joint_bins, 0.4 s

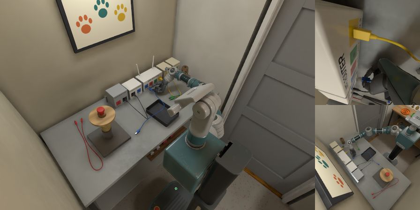R joints 67 53 -70 46 -51 75 -82, 664 -331 47, 43 90 -6, -9 -2 -100, 0, tips 17 36 124, 18 58 125, 7 45 63, -10 43 56, -22 42 51. Torso joints 612. Base. Camera -103 376 961, 48 -49 -73, -70 -72 2

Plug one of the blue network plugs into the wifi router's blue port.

146 101 119 78 118 160 132 0 128 128 128 128 128 128 128 128 128 128 128 128 128 128 128 128 128 128 128
